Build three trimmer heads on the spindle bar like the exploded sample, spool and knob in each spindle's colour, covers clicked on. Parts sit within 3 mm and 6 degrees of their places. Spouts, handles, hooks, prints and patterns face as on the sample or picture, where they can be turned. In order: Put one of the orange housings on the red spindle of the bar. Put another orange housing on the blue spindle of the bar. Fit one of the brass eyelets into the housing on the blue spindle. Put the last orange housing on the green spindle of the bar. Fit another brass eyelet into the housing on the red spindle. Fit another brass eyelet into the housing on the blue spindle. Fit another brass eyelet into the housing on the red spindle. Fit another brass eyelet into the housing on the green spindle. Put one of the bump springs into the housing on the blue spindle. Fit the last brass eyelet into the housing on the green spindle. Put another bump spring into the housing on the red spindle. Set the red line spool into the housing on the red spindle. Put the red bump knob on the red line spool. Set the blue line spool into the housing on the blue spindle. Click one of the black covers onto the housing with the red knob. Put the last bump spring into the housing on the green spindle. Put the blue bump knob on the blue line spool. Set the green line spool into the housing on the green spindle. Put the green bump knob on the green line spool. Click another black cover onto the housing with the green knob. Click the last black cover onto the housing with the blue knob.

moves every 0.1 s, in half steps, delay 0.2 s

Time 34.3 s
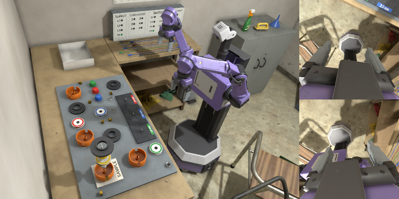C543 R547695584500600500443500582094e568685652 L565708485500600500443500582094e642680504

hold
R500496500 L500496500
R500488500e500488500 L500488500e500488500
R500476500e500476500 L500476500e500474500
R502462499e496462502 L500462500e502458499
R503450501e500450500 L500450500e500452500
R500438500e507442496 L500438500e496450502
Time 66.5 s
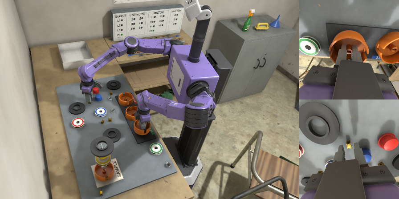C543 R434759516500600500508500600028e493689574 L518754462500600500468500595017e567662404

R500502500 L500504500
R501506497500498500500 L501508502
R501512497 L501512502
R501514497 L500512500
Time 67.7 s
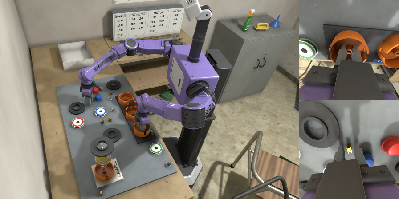C543 R433764516500600500507500600011e493692572 L518760462500600500468500595017e564663405

L501510502
hold
hold
R502484499 L500500500500500500512
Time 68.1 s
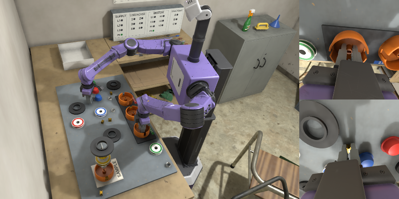C543 R433764516500600500507500600011e493692573 L518761462500600500468500595017e563664405

R505468502500498500500 L500498500
R527442508500492500500e497464540 L500484500
R556430519500486500500 L500466500
R588428531500476500500 L496448502
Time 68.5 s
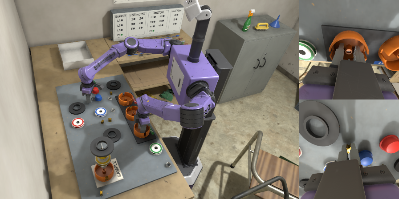C543 R436758516500600500505500600011e493689575 L518760462500600500468500595029e563664405

R614438540500470500500e511440608 L488438507500502500500
R630454545501466497500e520450607 L455448518500506500500e481480520
R637468546501464497500e524462601 L417464532500508500500e441484542
R637482546501462497500e528472592 L380484548500512500500e404494562
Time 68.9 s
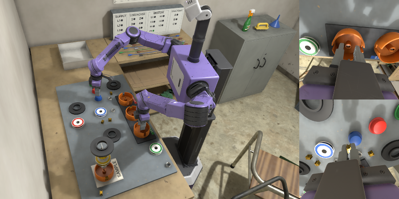C543 R452748522498600500490500599011e494678594 L515751463500600500469500595029e566660406

R635494546501462497500e527482583 L360498557500514500500e389504577
R624504543501466497500e525492571 L351510561500514500500e386522583
R610512538501472497500e521500555 L353522561501514502500e390538586
R576522526501480497500e512508534 L365534554501512502500e403552581
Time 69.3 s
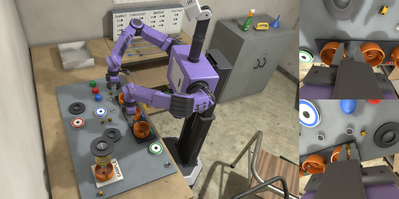C543 R476746530499600499468500595011e500674609 L493749472501600500477501597029e547660419

R544524514501488497500e504510516 L385546545501512502500
R518520504e499510507 L422550529
L456544515
L484528504
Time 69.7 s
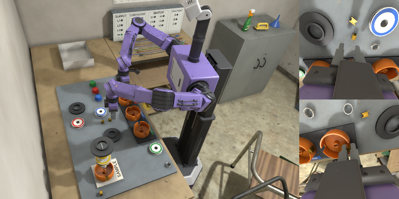C543 R486750533500600500459500591011e501675614 L472756481501600500484500599029e532669432

hold
hold
hold
hold
